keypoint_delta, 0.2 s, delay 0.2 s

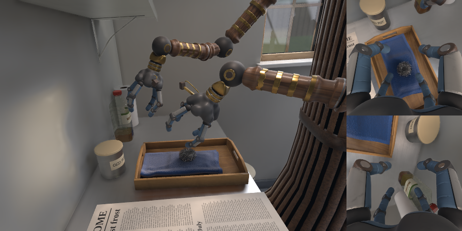R -166 295 833, -41 91 -11, -80 -30 52, 100, tips 0 -60 179, 60 0 179, 0 60 179, -60 0 179. L 21 346 686, -57 79 23, -26 -44 86, 110, tips 0 65 179, 64 0 179, 0 -65 179, -65 0 179. Camera 504, -2 38 92, 100 6 0

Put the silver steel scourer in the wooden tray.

R500500500504501498497498502t500500500i500500500m500500500r500500500 L521436492500498503502502496t500500500i500500500m500500500r500500500
